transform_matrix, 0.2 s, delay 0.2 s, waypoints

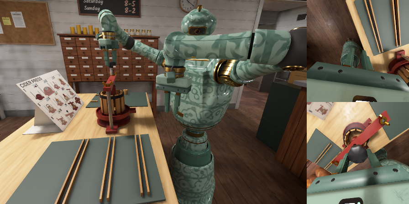R 495 -211 346, 0 0 -100, -79 -62 0, 53. L 417 243 227, 0 0 -100, 53 -85 0, 22. Base. Camera 726 628 442, -48 -80 -36, -86 51 2
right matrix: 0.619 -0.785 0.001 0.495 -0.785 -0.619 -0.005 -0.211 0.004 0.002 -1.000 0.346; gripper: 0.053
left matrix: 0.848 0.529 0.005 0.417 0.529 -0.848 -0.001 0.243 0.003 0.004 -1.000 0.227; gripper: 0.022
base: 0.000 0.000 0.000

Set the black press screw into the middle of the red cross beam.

right matrix: 0.679 -0.735 0.008 0.505 -0.735 -0.679 0.000 -0.205 0.006 -0.006 -1.000 0.342; gripper: 0.043
left matrix: 0.847 0.531 0.006 0.416 0.531 -0.847 0.001 0.242 0.005 0.002 -1.000 0.228
